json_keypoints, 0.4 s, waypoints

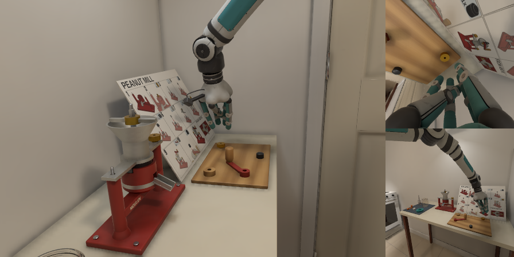R 469 -582 97, -15 -27 -95, -47 -83 31, 32, tips 0 27 129, 25 -3 156, 14 21 156, -11 17 155, -26 -1 155. Base. Camera 624 274 320, -7 -96 -27, -99 9 -6
{"arm": {"points": [487.0, -549.1, 210.9, 480.9, -560.1, 88.7, 456.7, -603.1, 104.9], "thumb": [0.0, 27.0, 128.8], "index": [25.2, -3.4, 155.6], "middle": [14.1, 20.6, 155.9], "ring": [-10.8, 16.8, 154.6], "little": [-26.1, -1.5, 155.4]}, "base": [0.0, 0.0, 0.000]}

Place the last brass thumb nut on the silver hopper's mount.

{"arm": {"points": [486.7, -549.6, 176.0, 480.5, -560.6, 54.1, 457.1, -602.6, 69.5], "thumb": [0.0, 26.0, 129.9], "index": [25.9, -3.1, 155.5], "middle": [14.1, 20.4, 155.9], "ring": [-12.3, 21.6, 155.1], "little": [-26.4, -2.1, 155.6]}, "base": [0.2, 0.0, 0.000]}
